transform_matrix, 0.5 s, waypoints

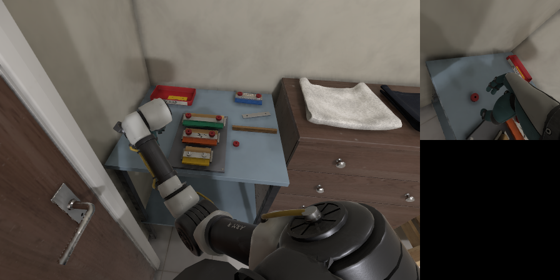R 595 -231 74, -1 -1 -100, 97 -24 -1, 43, tips 15 18 124, 24 76 126, 6 77 125, -10 40 66, -21 39 59. Base. Head -39 44. Camera 70 -55 611, 53 -45 -72, -63 -77 2
matrix: 0.241 0.970 -0.007 0.595 0.970 -0.241 -0.006 -0.231 -0.007 -0.005 -1.000 0.074; gripper: 0.043; thumb: 0.015 0.018 0.124; index: 0.024 0.076 0.126; middle: 0.006 0.077 0.125; ring: -0.010 0.040 0.066; little: -0.021 0.039 0.059
base: 0.000 0.000 0.000
head: -0.688 0.771

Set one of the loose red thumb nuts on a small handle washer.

matrix: 0.181 0.984 0.003 0.611 0.984 -0.181 0.000 -0.218 0.000 0.003 -1.000 0.048; gripper: 0.034; thumb: 0.015 0.024 0.124; index: 0.024 0.071 0.125; middle: 0.006 0.073 0.125; ring: -0.010 0.041 0.066; little: -0.021 0.040 0.059
head: -0.686 0.772
